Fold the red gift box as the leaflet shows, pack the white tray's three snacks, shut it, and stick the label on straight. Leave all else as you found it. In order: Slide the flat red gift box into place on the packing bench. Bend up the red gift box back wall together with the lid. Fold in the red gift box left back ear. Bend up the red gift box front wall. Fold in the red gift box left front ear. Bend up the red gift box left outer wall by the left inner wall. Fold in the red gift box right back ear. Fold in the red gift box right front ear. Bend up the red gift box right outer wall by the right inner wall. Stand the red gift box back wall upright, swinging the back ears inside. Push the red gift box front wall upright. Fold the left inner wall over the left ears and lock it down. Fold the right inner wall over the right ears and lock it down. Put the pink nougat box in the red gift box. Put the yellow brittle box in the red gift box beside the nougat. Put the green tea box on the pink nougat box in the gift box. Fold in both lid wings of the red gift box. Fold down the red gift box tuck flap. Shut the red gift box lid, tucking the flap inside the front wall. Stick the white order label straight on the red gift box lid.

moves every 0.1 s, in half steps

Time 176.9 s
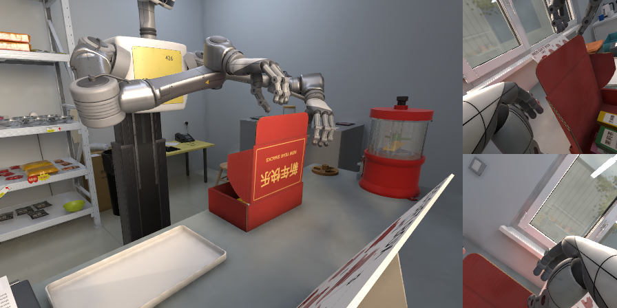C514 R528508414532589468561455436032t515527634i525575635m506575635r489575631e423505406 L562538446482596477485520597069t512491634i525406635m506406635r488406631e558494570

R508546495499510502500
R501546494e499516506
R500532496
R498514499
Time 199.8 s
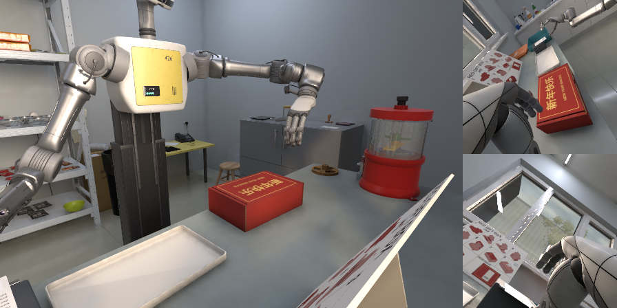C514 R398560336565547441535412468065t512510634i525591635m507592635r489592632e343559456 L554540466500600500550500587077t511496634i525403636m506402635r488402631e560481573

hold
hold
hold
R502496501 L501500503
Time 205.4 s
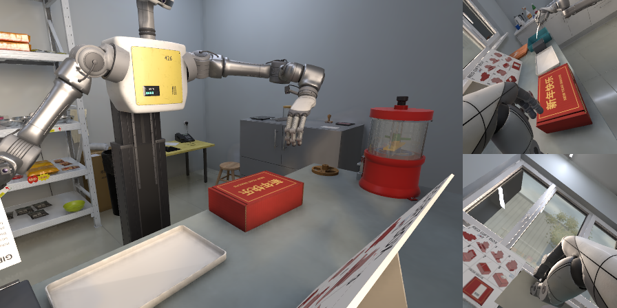C514 R407538337562555443540416463000t517544634i525556635m506556635r489553631e328547449 L554540466500600500550500587069t512491634i525407635m506406635r488406631e560481573

R604490571508502510500t499512496
R609496572506500509500t499512496
R607496571506500509500t499512496r500499500e471416426
R604496571507500507500t499512496e488408408
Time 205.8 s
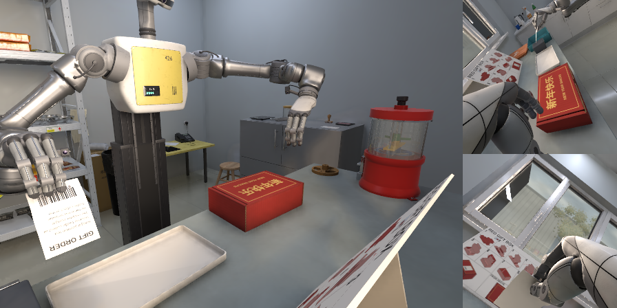C514 R430537352557562446545421458000t517544634i525556635m506556636r489552631e320533439 L555541466500600500550500587069t512491634i525407635m506406635r488406631e560481573

R602496570507500507500t499512496e516418406
R601498569507502507500t499512495r500499500e544446414
R601498569508502510500t499512495
R600498574508502510500t499511495 L497500501501502498500
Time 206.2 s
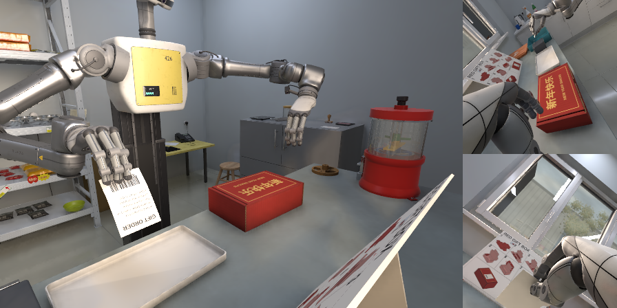C514 R452537366553568448548426453000t517544634i525556635m506556635r489551631e327522422 L555541466500600501550500587069t512491634i525407635m506406635r488406631e560481573

R596494580506502509500t499511496r500499499e588518456 L482508487507508497500
R591492584506502506500t498512496e597532468 L467520470511514497500
R586490589506502506500t498512496m500496498e604542480 L457526459514516497500
R584490592506502506500t498512496e612550489 L455526458515518495500
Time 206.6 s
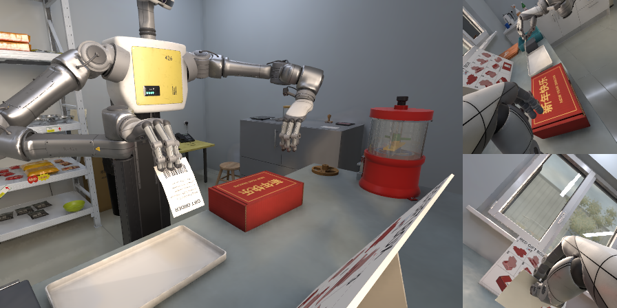C514 R471537384548572450551431448000t517544634i525556635m506556635r489550630e347528415 L549545461502600507557493582069t512491634i525407635m506406635r488406631e559483563

R583488594505504503500t498512496r500501500e619550498 L456524461513518494500
R582488595505504503500t498512496e627548508 L456524461513518494500
R582488595504504505500t498512496e633544516 L459524463513516494500
R582488595506502506500t498511496e635538525 L462522467512514496500
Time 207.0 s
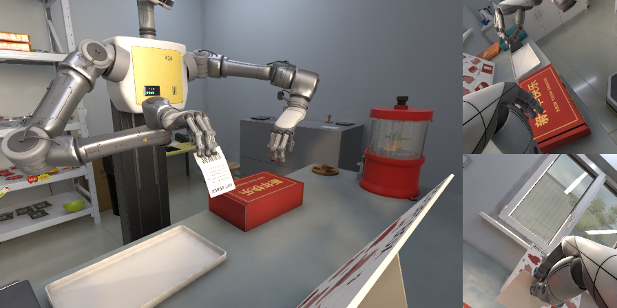C514 R489535403544575451551434444000t517544634i525556635m506556635r489551630e373539416 L541550452508598517566482573069t512491634i525407635m506406635r488406631e556484547

R582488595506504506500t498511496e637530533 L477512481507510497500
R580488594505504503500t498511496e635522541 L491502495
R580490594502504501500t498511496r500501500e625518549 L498498503
R575500588498502499500t497511496e605514551
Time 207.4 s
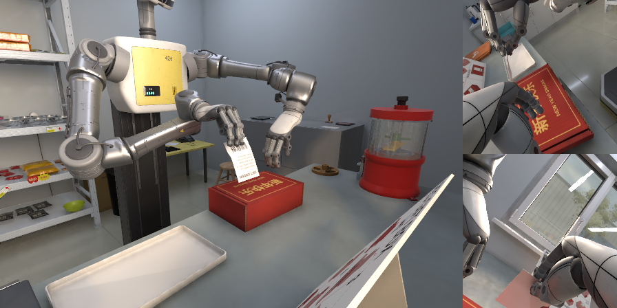C514 R506533423541578453551438441000t517544634i525556635m506556635r489551630e401544425 L538552450510597520569479569069t512491634i525407635m506406635r488406631e555485542

R549524565487502490500t497511496e550516540
R521550539478502479500t497511496e498522527
R500560519471500475500t497511496e468522513
R492556509473498476500t497511496e465516507
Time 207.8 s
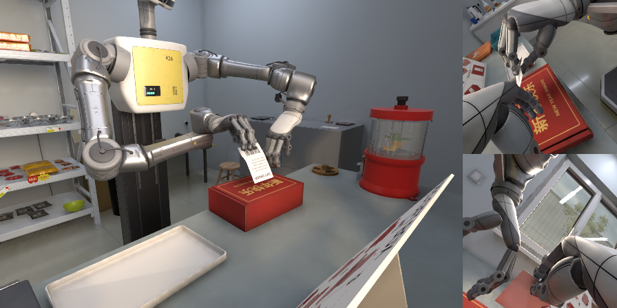C514 R514539433546568443544427448000t517544634i525556635m506556635r489552630e405548432 L538552450510598520569479569069t512491634i525407635m506406635r488406631e555485542

R492536505483498485500t497511496
Rt497511496r500501500
Rt497511496
Rt497511496
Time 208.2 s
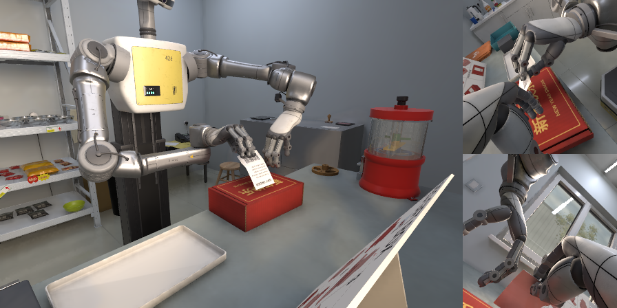C514 R513545433553557437537418456000t517544634i525556635m506556635r489552630e402550432 L538552450510598520569479569069t512491634i525407635m506406635r488406631e555485542

Rt497511496
Rt497511496
R496498500t496511496
Rt496511496 L496496500
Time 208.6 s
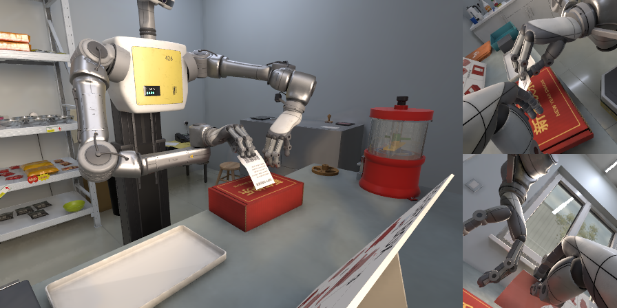C514 R513545433553558437537418456000t517544634i525556635m506556635r489553630e402550432 L538552450510598520569479569069t512491634i525407635m506406635r488406631e555485542

Rt496511496
Rt496511496 L497498501
Rt496511496
R497498501t496511496
R498504499499500502500t496511496
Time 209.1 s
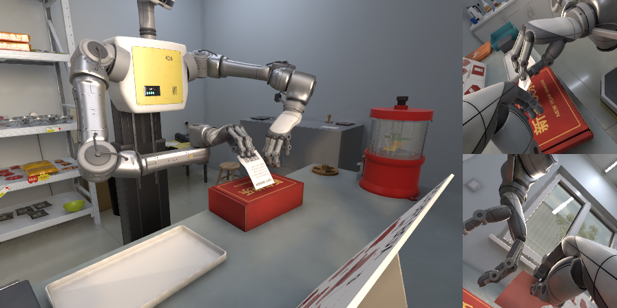C514 R513545433552558437537418456000t517544634i525556635m506556635r489553630e402550432 L538552450510598520569479569069t512491634i525407635m506406635r488406631e555485542

R501516498498500503500t496511496
R500524500t496511496
R499522502t496511496
R493520507t496511496
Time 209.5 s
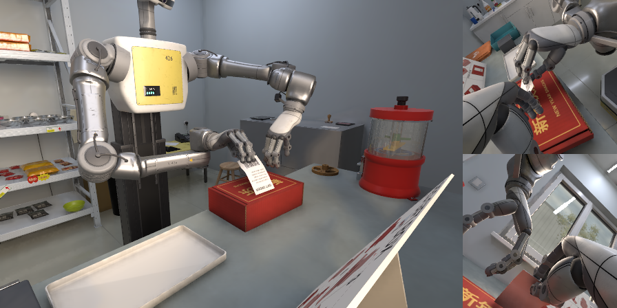C514 R513550433551558437539418457000t517544634i525556635m506556635r489553630e401550433 L538552450510598520569479569069t512491634i525407635m506406635r488406631e555485542

R485522517t495511496
R481528519501500503500t495511496 L489502491
R484530518506500506500t495511496e490508508 L476508474
R486530515513500510500t495511496e493506507 L467512458
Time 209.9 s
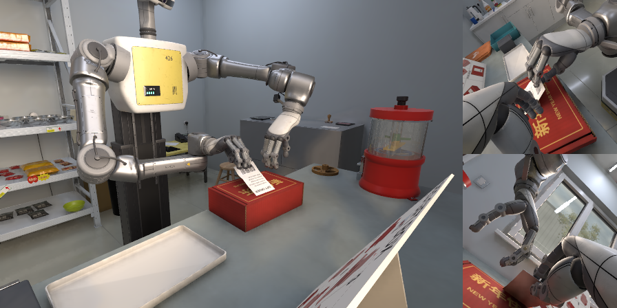C514 R511555436550560438540420456000t517544634i525556635m506556635r489553630e399553436 L536553447509598520569479569069t512491634i525407635m506406635r488406631e554486539

R489528510518500513500t495511496 L463514454
R491528506518500516500t495511496 L463514454
R495528504518500516500t495511496 L463514456e476508448
R496522502515500514500t495511496 L470520465
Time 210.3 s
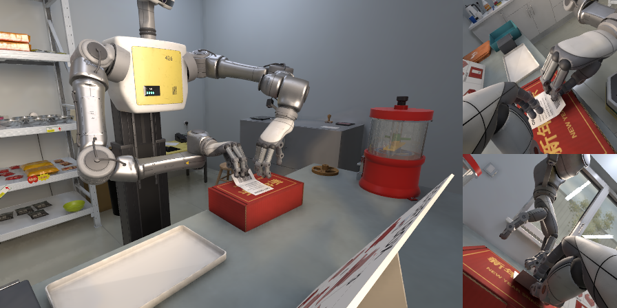C514 R509563438543572446548431446000t517544634i525556635m506556635r489553630e398554438 L529556437509597520569479569069t512491634i525407635m506406635r488406631e549488529

Rt495511496 L481528481
Rt495511496i499494498 L490530494
R500500500t495511496 L496526500
Rt495511496 L496520502
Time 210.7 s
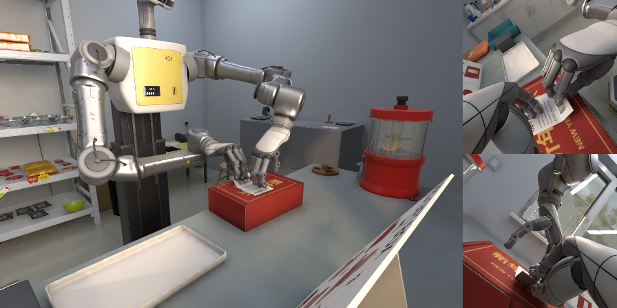C514 R509564438541575449551434444000t517543634i525556635m506556635r489554631e398555438 L526562434510597520569479569069t512491634i525407635m506406635r488406631e547492525

Rt495512496 L498518503
Rt495512496i499495498 L499516502
Rt495512496
Rt495512495r500498499 L501510506i500499500m500497502r500499500
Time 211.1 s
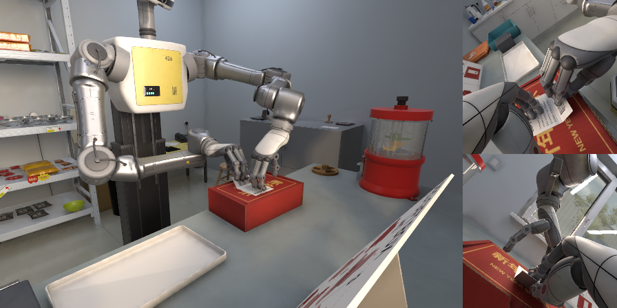C514 R509564438541575449551434444000t517543634i525556635m506555635r489554631e398555438 L526564434509598518569480569067t512491634i525408635m507409634r488407631e547493526

Rt495512495 Li500498500m500496502
Rt495512495
Rt497506498i500498499m500498499r500499500 Lm500495502
Rt500500501i500501500m500501500r500500501 Li500498500m500495503
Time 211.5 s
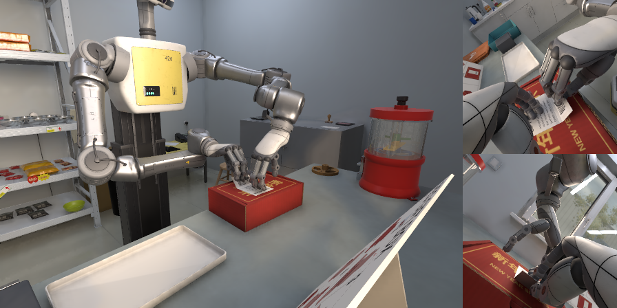C514 R509564438541575449551434444000t517543634i525556635m506555635r488554631e398555438 L526564434509598518569481569067t512491634i525407635m507409634r488406631e547493526

Rr500501500 Lm500494503
Rt500499500i500501500m500501500 Li500498500
Ri500501500m500501500r500502499 Li499500500m500493502
Rt500498499i500502500m500502500r500502500 Li500501500
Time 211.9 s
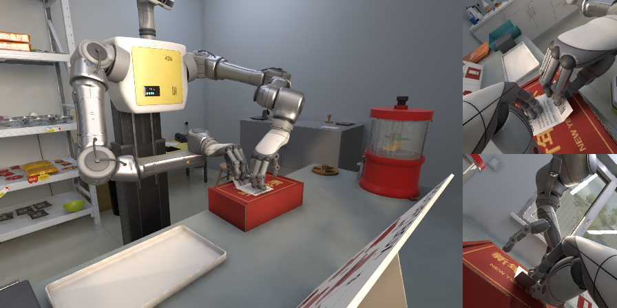C514 R509564438541575449550434444000t517541635i525557635m506557635r488556630e398555438 L526564434509598518569481570068t512491634i524406635m507409635r488406631e547493526

Rt499495499i500505500m500505500r500506500 Lm499492503
Rt499490499i500509500m500510500r500509500
Rt498487499i500511500m500511500r500509500 Lm499491503
Rt498488499r500509501
